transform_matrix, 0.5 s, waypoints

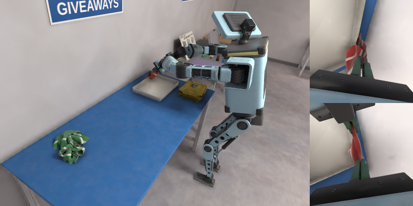R 700 -105 979, 70 27 -66, 69 -1 72, 2. L 729 7 947, 70 -27 -66, 69 0 72, 7. Base. Camera -45 1469 1694, 37 -74 -56, -87 -49 8
right matrix: -0.191 0.690 0.699 0.700 0.962 -0.008 0.272 -0.105 0.193 0.724 -0.662 0.979; gripper: 0.002
left matrix: 0.197 0.691 0.696 0.729 0.962 -0.001 -0.271 0.007 -0.187 0.723 -0.665 0.947; gripper: 0.007
base: 0.000 0.000 0.000

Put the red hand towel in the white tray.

right matrix: -0.154 0.803 0.576 0.633 0.962 -0.010 0.272 -0.105 0.224 0.596 -0.771 0.920; gripper: 0.005
left matrix: 0.160 0.807 0.569 0.657 0.964 -0.002 -0.267 0.007 -0.215 0.591 -0.778 0.885; gripper: 0.008
